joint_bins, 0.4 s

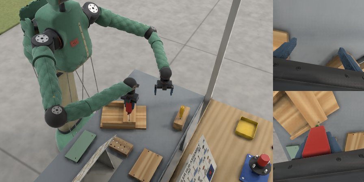R joints 81 45 -96 119 -101 82 -24, 643 -129 246, -1 1 -100, 99 16 -1, 42. L joints 53 43 -68 101 63 -90 -8, 749 202 132, 0 0 -100, 88 48 0, 110. Torso joints 850. Base. Camera 1259 -1173 1612, -34 62 -71, 87 49 2

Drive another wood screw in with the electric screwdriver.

128 128 128 128 128 128 128 74 128 128 128 128 128 128 128 255 128 128 128 128
